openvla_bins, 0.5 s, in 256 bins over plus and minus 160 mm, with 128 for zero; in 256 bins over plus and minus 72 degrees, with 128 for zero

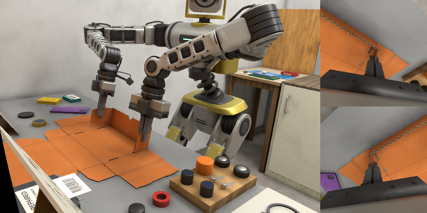R -217 22 993, -21 96 16, 39 24 -89, 2. L -51 90 810, -22 96 16, 84 27 -46, 2. Base. Camera 391, 5 -95 -30

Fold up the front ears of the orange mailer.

128 128 128 128 128 128 80 128 128 128 128 128 128 72 128 128 128
